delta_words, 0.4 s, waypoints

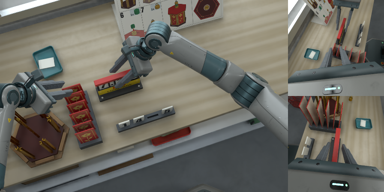R -102 1200 492, -54 82 -19, -33 0 94, 50. L -260 1102 414, 42 82 39, 69 -1 -72, 30. Camera 2132, 0 94 33, 100 0 0

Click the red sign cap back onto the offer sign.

R right 64 up 77 away 3 cw 10 L right 0
